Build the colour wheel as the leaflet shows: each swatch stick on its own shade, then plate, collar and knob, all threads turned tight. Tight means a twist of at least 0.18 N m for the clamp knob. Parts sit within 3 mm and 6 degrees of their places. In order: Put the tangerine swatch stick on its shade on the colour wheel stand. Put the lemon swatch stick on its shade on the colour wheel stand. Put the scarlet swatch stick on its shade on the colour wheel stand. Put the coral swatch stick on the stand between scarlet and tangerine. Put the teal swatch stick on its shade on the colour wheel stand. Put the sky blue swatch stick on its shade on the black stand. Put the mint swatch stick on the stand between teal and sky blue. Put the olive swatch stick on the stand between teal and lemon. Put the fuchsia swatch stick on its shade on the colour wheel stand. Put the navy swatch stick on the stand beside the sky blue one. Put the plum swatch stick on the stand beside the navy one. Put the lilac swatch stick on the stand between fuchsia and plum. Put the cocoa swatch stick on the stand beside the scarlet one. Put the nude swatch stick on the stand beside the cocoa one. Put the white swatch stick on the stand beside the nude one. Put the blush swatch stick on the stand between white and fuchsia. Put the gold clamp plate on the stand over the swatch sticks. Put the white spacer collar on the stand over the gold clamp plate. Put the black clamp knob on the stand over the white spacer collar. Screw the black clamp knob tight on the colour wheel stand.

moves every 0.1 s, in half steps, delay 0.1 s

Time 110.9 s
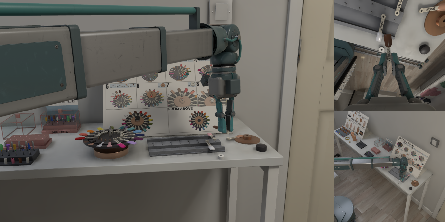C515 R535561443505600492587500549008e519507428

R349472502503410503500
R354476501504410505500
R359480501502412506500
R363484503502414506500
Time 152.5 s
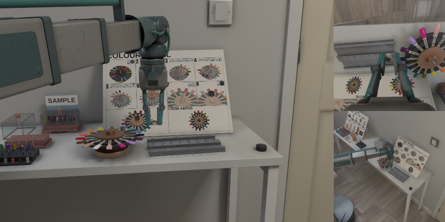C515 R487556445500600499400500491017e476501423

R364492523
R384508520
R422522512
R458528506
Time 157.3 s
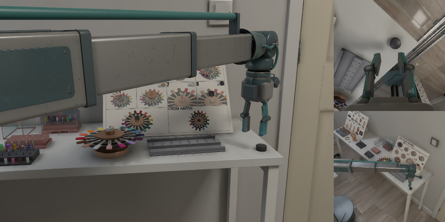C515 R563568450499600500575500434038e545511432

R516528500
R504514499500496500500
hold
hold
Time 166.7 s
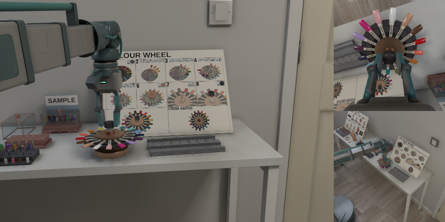C515 R459559450500600500401500514029e452504426

R497504500500500500510
R497504500500500500508
hold
R500502500
hold
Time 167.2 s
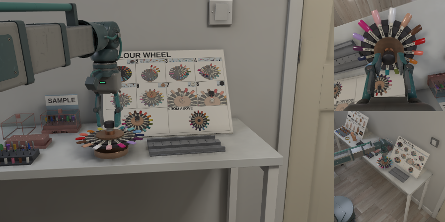C515 R459559450500600500401500514037e451504426

hold
R500498500500486500500
R500498500500460500500
R500498500500424500500
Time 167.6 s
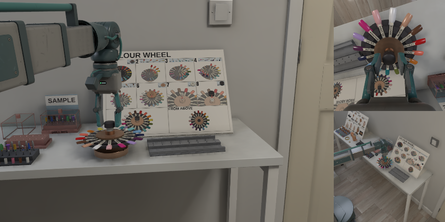C515 R459559450500600500401500512037e452504426

R500498500500390500500
R500498500500364500500
R500500500500352500500
R500500500500346500500
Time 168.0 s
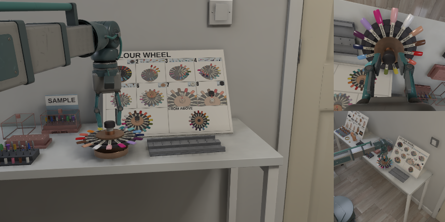C515 R459559450500600500413500451037e452504426

R500500500500344500500
R500500500500344500500
R500500500500344500500
R500500500500344500500
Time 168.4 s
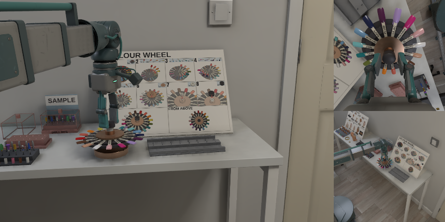C515 R459559450500600500482500402037e452504426

R500500500500344500500
R500500500500344500500
R500500500499344498500
R500500500499344498500
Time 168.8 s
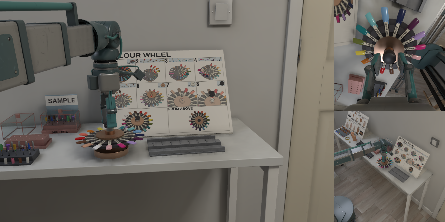C515 R459559450500600500555500417037e452504426

R500500500500344500500
R500500500500344500500
R500500500500344500500
R500500500500344500500
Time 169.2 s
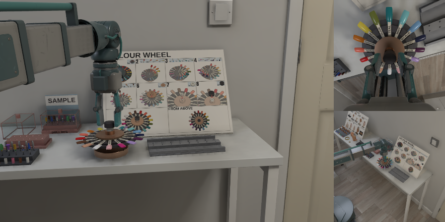C515 R459559450500600500600500500037e452504426

R500500500500344500500
R500500500500344500500
R500500500500344500500
R500500500500344500500
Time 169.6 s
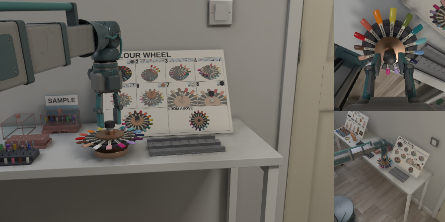C515 R459559450500600500564500577037e452504426

R500500500500344500500
R500500500500344500500
R500500500500344500500
R500500500500356500500
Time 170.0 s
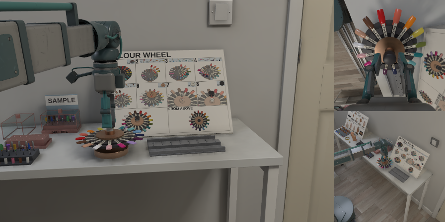C515 R459559450500600500482500598037e452504426

R500500500500376500500
R500500500500410500481
R500500500500448500500
R500500500500476500500
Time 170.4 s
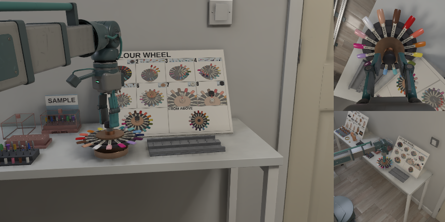C515 R459559450500600500428500569037e452504426

hold
hold
hold
hold
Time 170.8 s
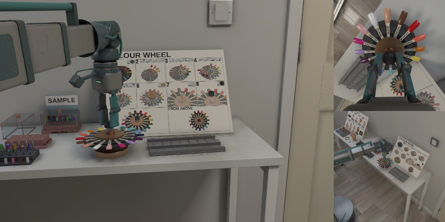C515 R459559450500600500421500561028e452504426

hold
R498502501500528500500
R498502501500558500500
R498504501500596500500
R498504501500624500500
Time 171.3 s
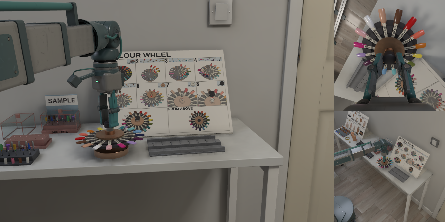C515 R459559450500600500440500580028e452504426

R500504500500644500500
R500504500500652500500
R500504500500656500500
R500504500500656500500
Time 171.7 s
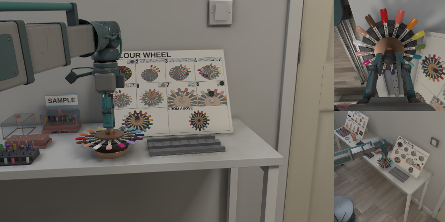C515 R459559450500600500517500599028e452504426

R500504500500658500500
R500504500500658500500
R499504498500658500500
R499504498500656500500
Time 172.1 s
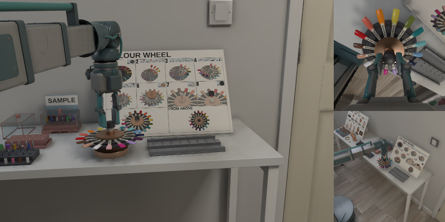C515 R459559450500600500587500549028e452504426

R499504498500656500500
R499504498500656500500
R499504498500658500500
R499504498500658500500
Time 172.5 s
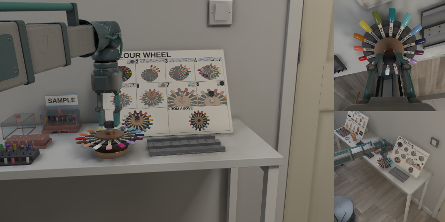C515 R459559450500600500594500465028e452504426

R499504498500658500500
R499504498500656500500
R497504500500656500500
R497504500500656500500
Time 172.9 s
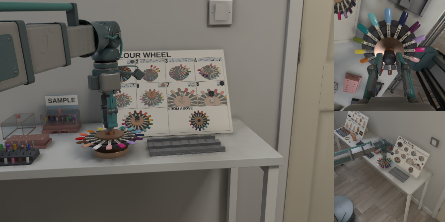C515 R459559450500600500532500405028e452504426

R497504500500656500500
R497504500501656502500
R497504500501658502500
R497504500501658502500
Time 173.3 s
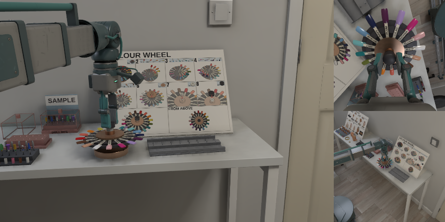C515 R459559450500600500448500415028e452504426

R496504501500658500500
R497504503500652500500
R497504503500634500500
R498504501500610500500
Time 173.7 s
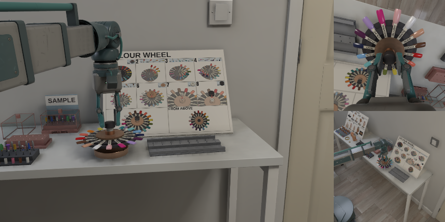C515 R459559450500600500403500474028e452504426

R498502501500572500500
hold
hold
hold
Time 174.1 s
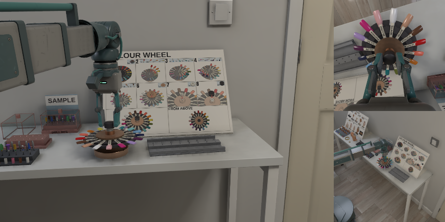C515 R459559450500600499401500514028e452504426

hold
hold
R498502501501500502510
R498502501501500502508
hold
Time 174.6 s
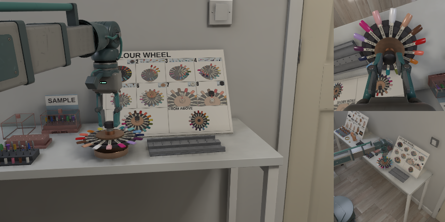C515 R459559450500600500401500514030e452504426

hold
hold
hold
R500500500500484500500
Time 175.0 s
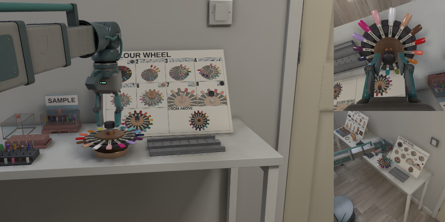C515 R459559450500600500401500514036e452504426

R500498500500460500500
R500498500500424500500
R500498500500390500500
R500500500500364500500
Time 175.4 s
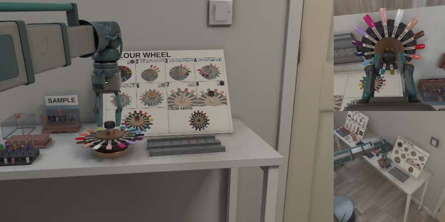C515 R459559450500600500402500480036e452504426

R500500500500350500500
R500500500500346500500
R500500500500344500500
R500500500500344500500
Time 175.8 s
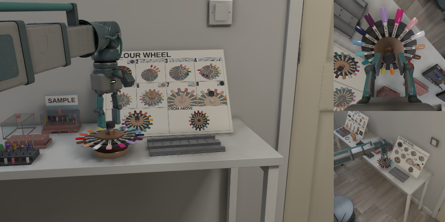C515 R459559450500600500451500413036e452504426

R500500500500344500500
R500500500500344500500
R500500500500344500500
R500500500500344500500
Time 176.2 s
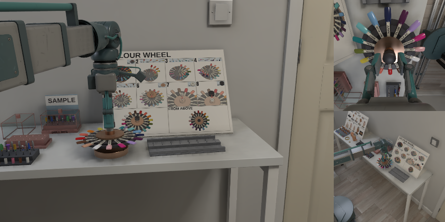C515 R459559450500600500535500407036e452504426

R500500500500344500500
R500500500500344500500
R500500500500344500500
R500500500500344500500
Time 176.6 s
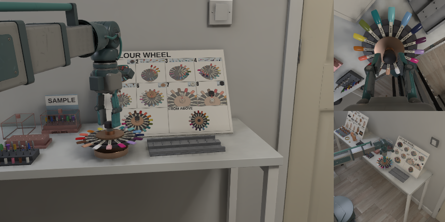C515 R459559450500600500595500468036e452504426

R500500500500344500500
R500500500500344500500
R500500500500344500500
R500500500500344500500
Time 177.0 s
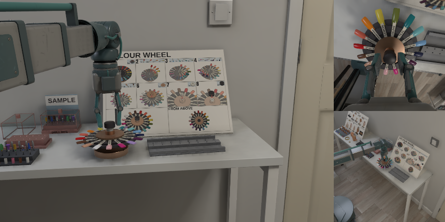C515 R459559450500600500585500552036e452504426

R500500500500344500500
R500500500500344500500
R500500500500344500500
R500500500500344500500
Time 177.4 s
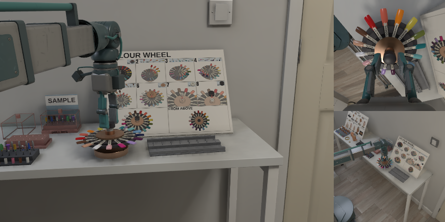C515 R459559450500600500514500599036e452504426

R500500500500344500500
R500500500500356500500
R500500500500376500500
R500500500500410500481
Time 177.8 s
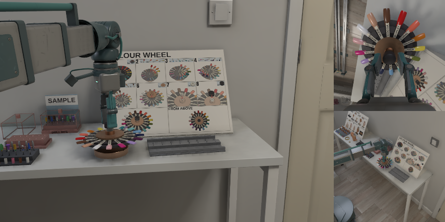C515 R459559450500600500444500583036e452504426

R500500500500448500500
R500500500500476500500
hold
hold
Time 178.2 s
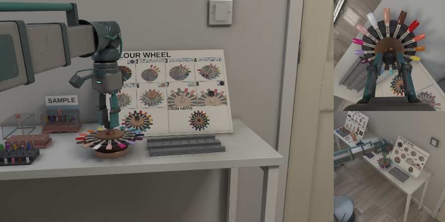C515 R459559450500600500422500562029e452504426

hold
hold
hold
R498502501500528500500
R498502501500558500500
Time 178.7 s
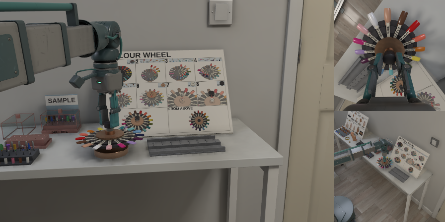C515 R459559450500600500422500562028e452504426

R498504501500596500500
R500504500500624500500
R500504500500644500500
R500504500500654500500
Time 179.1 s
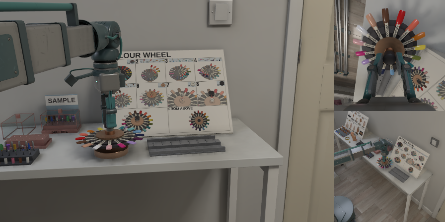C515 R459559450500600500474500597028e452504426

R500504500500656500500
R500504500500656500500
R500504500500656500500
R500504500500658500500
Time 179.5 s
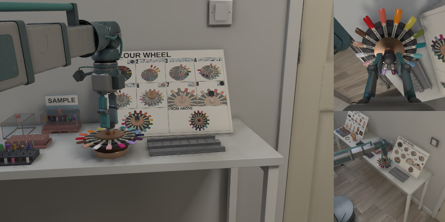C515 R459559450500600500557500582028e452504426

R499504498500658500500
R499504498500658500500
R499504498500656500500
R499504498500656500500
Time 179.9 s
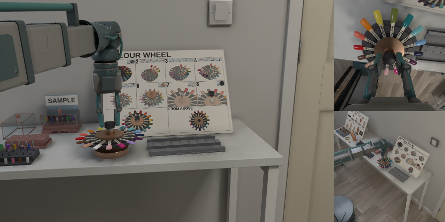C515 R459559450500600500600500508028e452504426

R499504498500656500500
R499504498500658500500
R499504498500658500500
R497504500498656501500
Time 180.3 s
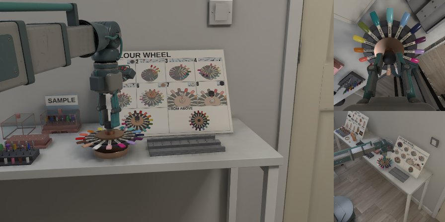C515 R459559450500600500569500428028e452504426

R497504500498656501500
R497504500500656500500
R497504500500658500500
R497504500500658500500
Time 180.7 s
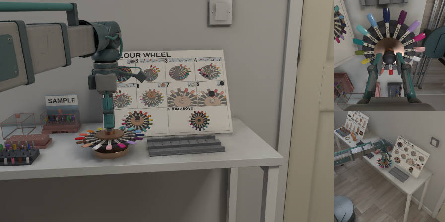C515 R459559450500600500489500401028e452504426

R497504500501658502500
R497504500501656502500
R497504500501656502500
R498502501500652500500
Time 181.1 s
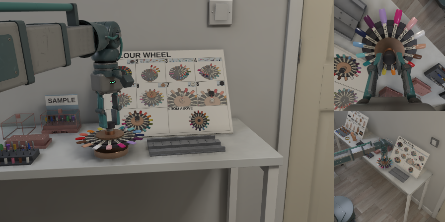C515 R459559450500600500416500445028e452504426

R498502501500636500500
R498502501500610500500
R498502501500570500500
R498502501500536500500
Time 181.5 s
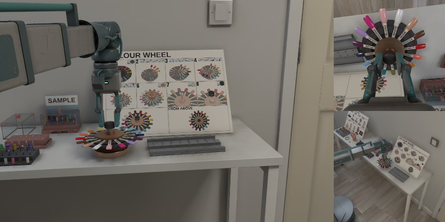C515 R459559450500600500400500508028e452504426

hold
hold
R498502501500502500500
hold
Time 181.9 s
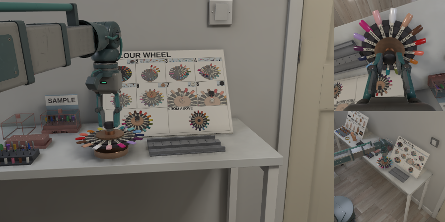C515 R459559450500600500401500514028e452504426

hold
hold
R498502501500500500510
R498502501500500500508
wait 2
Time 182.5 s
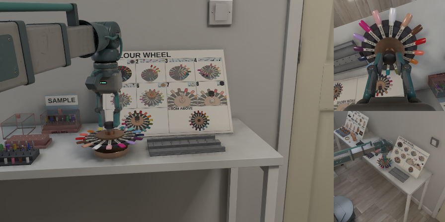C515 R459559450500600500401500515031e452504426

hold
hold
R500500500500484500500
R500498500500460500500
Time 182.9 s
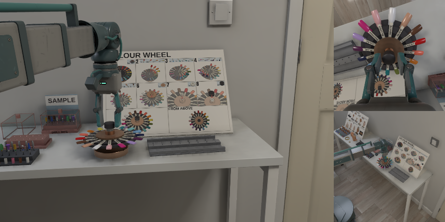C515 R459559450500600500401500514036e452504426

R500498500500424500500
R500498500500390500500
R500500500500364500500
R500500500500350500500
